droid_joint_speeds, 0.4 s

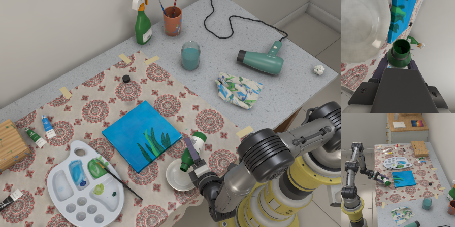R joints -33 46 22 109 100 -72 -111, 395 -10 77, 38 -87 -32, 39 -16 91, 45. Camera 402 408 937, 7 -53 -85, -99 -11 -1

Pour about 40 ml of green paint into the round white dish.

[-0.02, 0.06, -0.02, -0.05, 0.05, -0.13, -0.14, 0.51]
